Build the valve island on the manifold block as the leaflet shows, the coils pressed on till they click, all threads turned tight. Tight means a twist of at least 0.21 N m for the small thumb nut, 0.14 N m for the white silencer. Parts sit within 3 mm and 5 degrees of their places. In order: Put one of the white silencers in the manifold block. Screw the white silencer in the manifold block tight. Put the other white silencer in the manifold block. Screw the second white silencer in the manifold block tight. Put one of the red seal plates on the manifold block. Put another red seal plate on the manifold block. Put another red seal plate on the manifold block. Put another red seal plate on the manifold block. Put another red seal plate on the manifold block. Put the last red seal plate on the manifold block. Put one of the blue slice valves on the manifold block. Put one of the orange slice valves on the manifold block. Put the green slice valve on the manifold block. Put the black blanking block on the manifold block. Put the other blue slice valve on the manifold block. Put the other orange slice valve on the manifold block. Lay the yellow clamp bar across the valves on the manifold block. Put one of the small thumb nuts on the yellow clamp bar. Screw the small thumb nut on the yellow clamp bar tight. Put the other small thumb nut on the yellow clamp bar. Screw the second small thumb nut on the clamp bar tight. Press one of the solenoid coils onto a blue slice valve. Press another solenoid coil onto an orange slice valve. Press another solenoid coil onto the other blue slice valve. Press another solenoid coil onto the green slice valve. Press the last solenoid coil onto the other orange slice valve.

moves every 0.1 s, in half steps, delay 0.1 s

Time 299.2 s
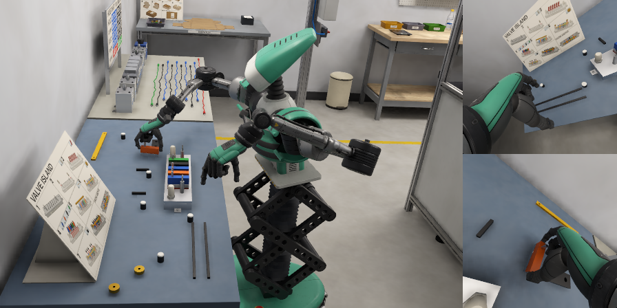C526 R429713695500600500400500500051t515500624i515588621m506544574r490540566l478539559e482659777 L502667554500600500597500526059t515503625i515403625m506456574r490460566l479461559e606646562

Rt500518500i501483500m500500497
R501490501i501483498m500500497r500500497l501501497
R501476501m500500497r500500497l501501498
R500464500m500500497l500500498e501482501
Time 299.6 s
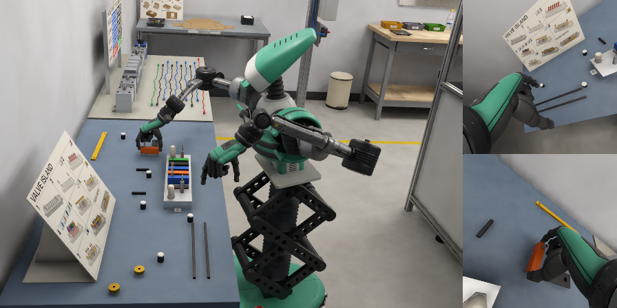C526 R429713695500600500400500501049t515502625i515587624m507544570r490540562l479539556e482659777 L502667554500600500597500526059t515503625i515403625m506456574r490460566l479461559e606646562

R501462499500498500500m500500497r500500497l500500498
R500472500
R500486500i502485499m500500497r500501497l500501498
hold
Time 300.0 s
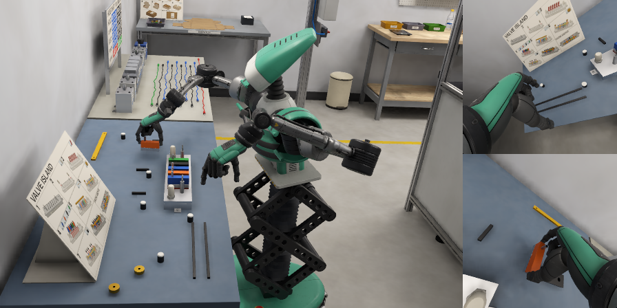C526 R429706695500600500400500500049t515501625i515586623m507544567r491540559l479540554e483656777 L502667554500600500597500526059t515503625i515403625m506456574r490460566l479461559e606646562

Rm500500497l500501498
Rm500501498r499501499
R502496489
R506492470
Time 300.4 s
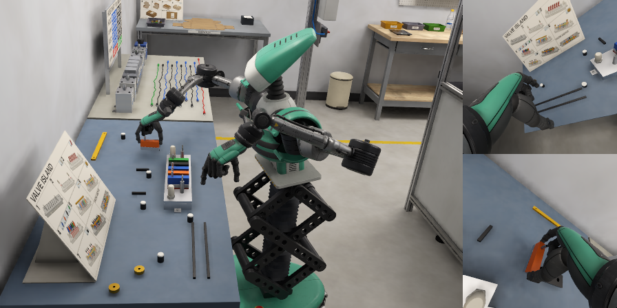C526 R429706695500600500400500500049t515501624i516587623m507544563r490541557l478541551e483656777 L502667554500600500597500526059t515503625i515403625m506456574r490460566l479461559e606646562

R511486443500498500500r500501499l500501500
R522480417500496500500
R538474405500496500500e458480427
R556470402500496500500e462476422
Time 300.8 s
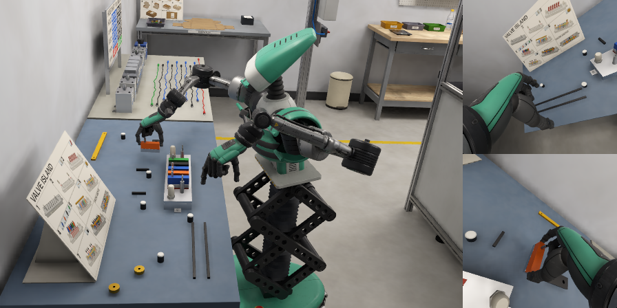C526 R431703684500600500400500498050t515501624i516587623m507545563r490542556l478542551e477654769 L502666554500600500597500526059t515503625i515403625m506456574r490460566l479461559e606646562

R575470414501494501500t502518501e471474428
R590470431500494500500
R595478452500494500500
R588490469
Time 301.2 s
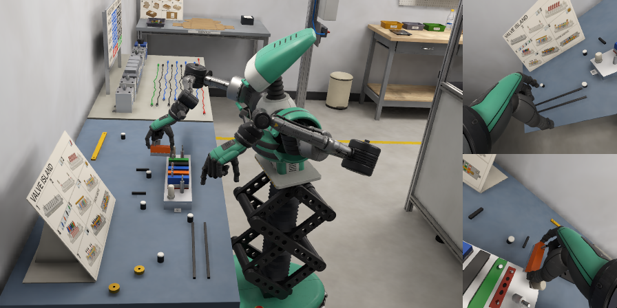C526 R446697666500600500400500495050t516501625i516587623m507545563r490542556l478542551e470649754 L502667554500600500597500526059t515503625i515403625m506456574r490460566l479461559e606646562

R568504481501498499500
R543514491501498499500
R524516497
R510510501
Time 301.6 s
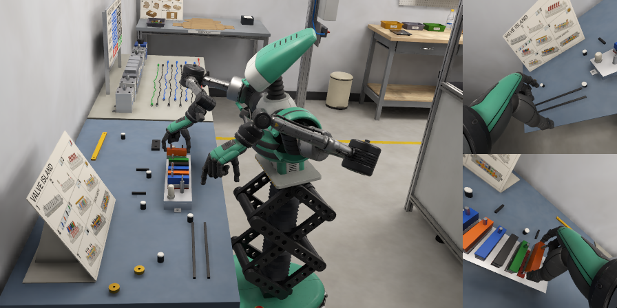C526 R461697661500600500400500493050t516501625i516587623m507545563r490542556l478542551e468649747 L502667554500600500597500526059t515503625i515403625m506456574r490460566l479461559e606646562

hold
R500500500
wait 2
R501500501
R500504503499498499500
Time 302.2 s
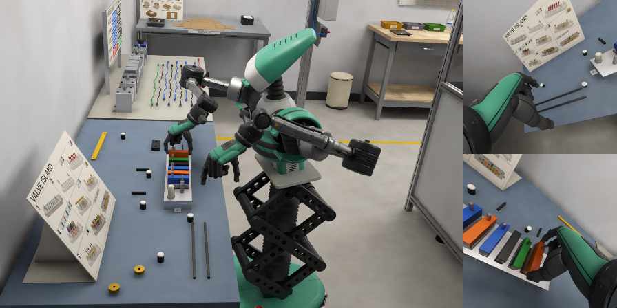C526 R462698661500600500400500492050t516501625i516587623m507545563r490542556l478542551e468649747 L502667554500600500597500526059t515503625i515403625m506456574r490460566l479461559e606646562

R500506503
R500508503
R501508501
R500508500
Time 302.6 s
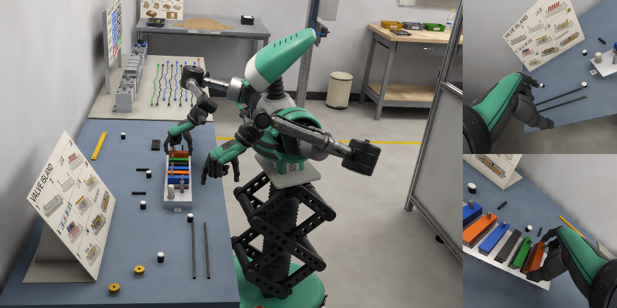C526 R462700661500600500400500492050t516501625i516587623m507545563r490542556l478542551e468650748 L502667554500600500597500526059t515503625i515403625m506456574r490460566l479461559e606646562

R500508500
R500508500e500498500
R500508500e500498500
R500506500e500498500
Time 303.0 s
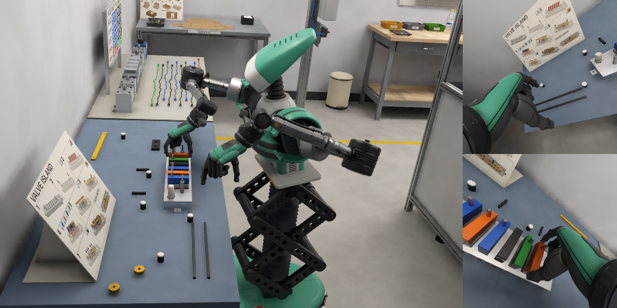C526 R462702661500600500400500492050t516501625i516587623m507545563r490542556l478542551e468651748 L502667554500600500597500526059t515503625i515403625m506456574r490460566l479461559e606646562

R500508500
R500508500
R501506501
R501506501
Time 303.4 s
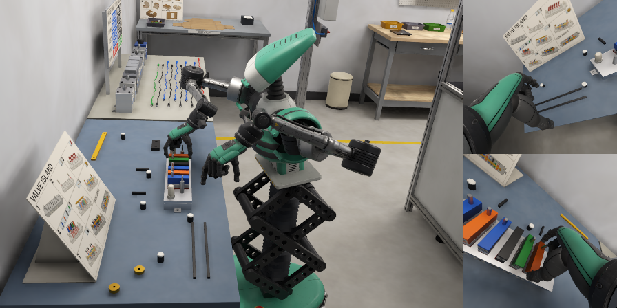C526 R462703661500600500400500491050t516501625i516587623m507545563r490542556l478542551e468651748 L502666554500600500597500526059t515503625i515403625m506456574r490460566l479461559e606646562

hold
R500500500
hold
R500500500
hold
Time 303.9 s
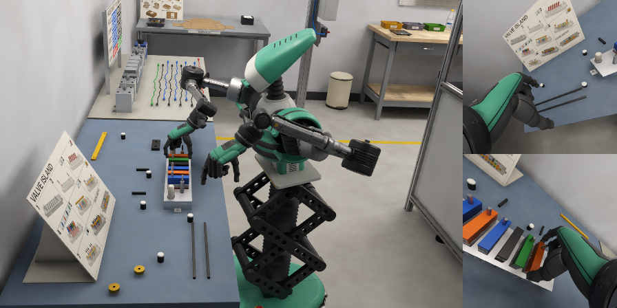C526 R462703661501600500400501492050t516501625i516587623m507545563r490542556l478542551e468651748 L502667554500600500597500526059t515503625i515403625m506456574r490460566l479461559e605646562

Rt500517500
hold
Rt500512500i500489499
Rt500503500i500497500
Rt500499500i500501501
Ri500501502
Rt500498500i500501502
Ri500502501
Rt500497501i500503501
Ri500506500m500499503r500499502l500499501
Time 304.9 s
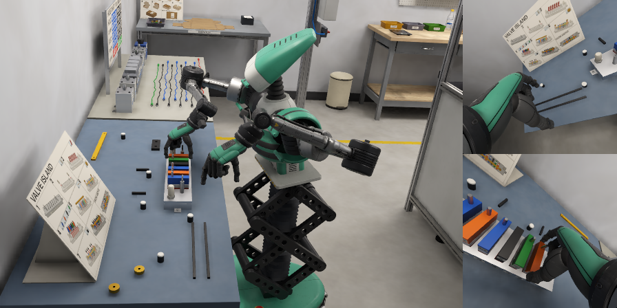C526 R462703661500600500400500492054t516499625i515590625m507545563r490542556l478542551e468651748 L502667554500600500597500526059t515503625i515403625m506456574r490460566l479461559e605646562

Rt500499500i500505500m500499507r500497503l501498505
Rt500501499i500504500m500498507r500499506l500499503
Rm500500506r500499504l501498503
Rm500500504l501498503
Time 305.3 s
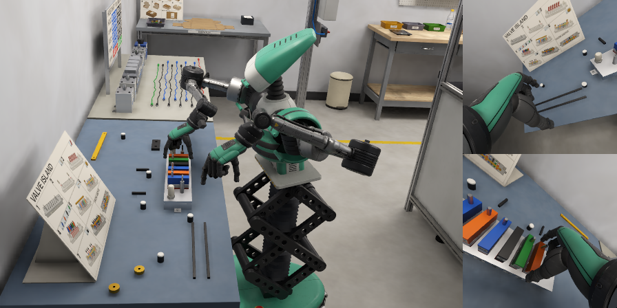C526 R462703661500600500400500492058t516497625i515597626m507543569r490540560l478540555e468651748 L502667554500600500597500526059t515503625i515403625m506456574r490460566l479461559e605646562

Rm500501503r500500502
Rr500500502l500500502
R501494501m500500501r500500502
R501476501r500500502l500500501
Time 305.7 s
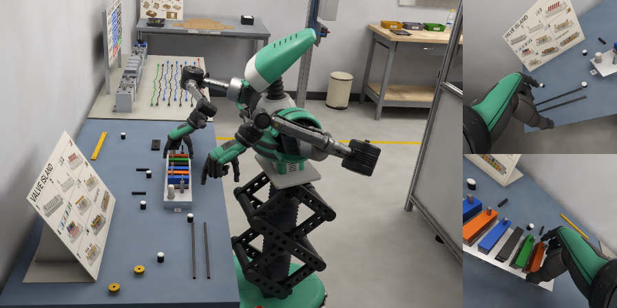C526 R462703661500600500400500492059t515497624i515597626m507544573r490540563l479538558e468651748 L502667554500600500597500526059t515503625i515403625m506456574r490460566l479461559e605646562

R494458503r500500502l500500502
R479448511
R461450522
R439462534
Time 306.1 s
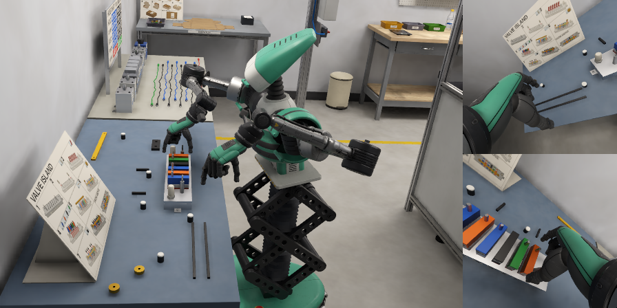C526 R460696662500600500400500492059t515497624i515597626m507544574r490540566l478539560e469648749 L502667554500600500597500526059t515503625i515403625m506456574r490460566l479461559e605646562

R423480543
R410502551e519508553
R404520556500502500500
R399530557
